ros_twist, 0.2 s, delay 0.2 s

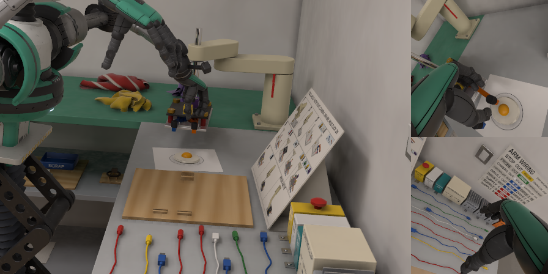R 393 -472 456, 0 0 -100, 100 0 0, 96, tips 15 -12 123, 21 106 124, 4 106 125, -13 107 122, -28 104 102. L 444 331 148, 0 0 -100, -51 -86 0, 41, tips 15 -19 124, 24 -75 126, 7 -75 125, -10 -40 66, -21 -39 60. Base. Camera 566 -1638 713, -4 95 -31, 99 7 8

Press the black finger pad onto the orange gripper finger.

right_twist: {linear: {x: 0.000, y: 0.000, z: 0.000}, angular: {x: 0.00, y: 0.00, z: 0.00}}
right_gripper: {position: 0.096}
right_thumb: {thumb_x: 0.000, thumb_y: 0.000, thumb_z: 0.000}
right_index: {index_x: 0.000, index_y: 0.000, index_z: 0.000}
right_middle: {middle_x: 0.000, middle_y: 0.000, middle_z: 0.000}
right_ring: {ring_x: 0.000, ring_y: 0.000, ring_z: 0.000}
right_little: {little_x: 0.000, little_y: 0.000, little_z: 0.000}
left_twist: {linear: {x: 0.001, y: -0.001, z: -0.061}, angular: {x: 0.00, y: 0.00, z: 0.00}}
left_gripper: {position: 0.034}
left_thumb: {thumb_x: 0.001, thumb_y: -0.010, thumb_z: 0.000}
left_index: {index_x: 0.000, index_y: 0.006, index_z: 0.000}
left_middle: {middle_x: 0.000, middle_y: 0.007, middle_z: 0.000}
left_ring: {ring_x: 0.000, ring_y: 0.000, ring_z: -0.001}
left_little: {little_x: 0.000, little_y: 0.000, little_z: 0.000}
cmd_vel: {linear: {x: 0.000, y: 0.000}, angular: {z: 0.00}}
